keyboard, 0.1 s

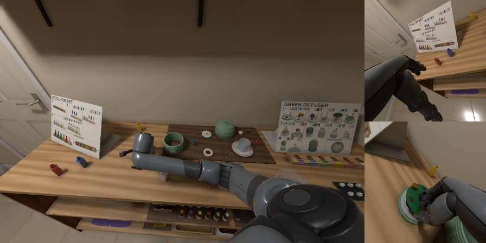R -208 549 438, -3 100 7, -35 -8 93, 9, tips 16 33 123, 24 58 125, 6 59 124, -14 42 57. L -548 320 73, -1 100 -1, 43 0 -90, 96, tips 17 13 122, 29 -106 123, 6 -107 125, -18 -107 121. Base. Head -25 38. Camera 612, 0 62 79, 100 0 0

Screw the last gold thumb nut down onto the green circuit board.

R> d1 e11 x9
